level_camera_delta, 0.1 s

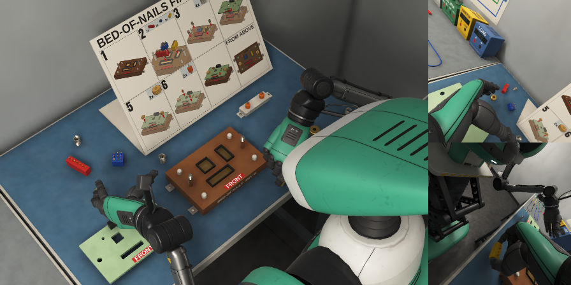R 138 1113 756, -11 99 1, -48 -5 -87, 19, tips 15 22 124, 15 69 125, 6 44 64, -9 41 57, -21 41 52. L -197 1043 696, 0 40 92, 97 -22 10, 96, tips 15 12 123, 21 -106 124, 4 -106 125, -13 -107 122, -28 -104 102. Camera 1156, -1 80 61, 100 1 0

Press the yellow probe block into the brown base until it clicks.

R492483496500485500485t502522494i503481494m500501499r499501499l500500499 L500500500
